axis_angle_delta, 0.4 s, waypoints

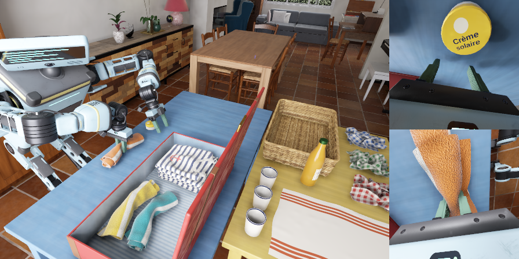R 471 22 19, -1 0 -100, -100 -2 1, 20. L 541 276 24, 41 0 -91, 1 100 0, 67. Base. Camera 1163 -676 740, -35 77 -54, 90 43 4

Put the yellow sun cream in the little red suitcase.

right position: 0.0 0.0 -0.1; rotation: -0.56 0.25 -0.79 0.1; gripper: 1.6
left position: -7.5 0.0 -0.5; rotation: -0.08 0.15 -0.99 0.2; gripper: 8.3
base: 0.0 0.0 0.0
